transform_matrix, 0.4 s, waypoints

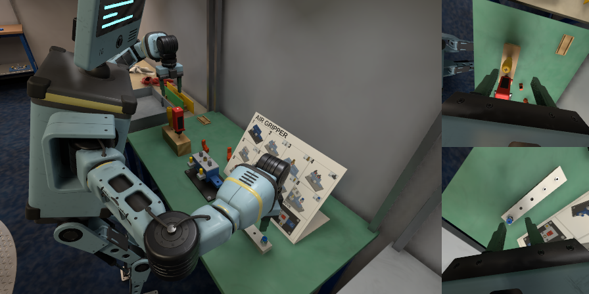R 469 -430 961, -1 1 -100, 27 96 1, 41. L 346 259 1116, 0 0 -100, 98 21 0, 69. Base. Camera 165 -822 1578, 31 75 -58, 93 -36 3
right matrix: -0.964 0.267 -0.007 0.469 0.267 0.964 0.007 -0.430 0.009 0.005 -1.000 0.961; gripper: 0.041
left matrix: -0.210 0.978 -0.002 0.346 0.978 0.210 -0.002 0.259 -0.002 -0.003 -1.000 1.116; gripper: 0.069
base: 0.000 0.000 0.000

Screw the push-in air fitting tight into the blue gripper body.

right matrix: -0.954 0.301 -0.002 0.477 0.301 0.954 0.005 -0.454 0.004 0.004 -1.000 0.929; gripper: 0.038
left matrix: -0.212 0.977 -0.003 0.346 0.977 0.212 0.000 0.259 0.001 -0.003 -1.000 1.116
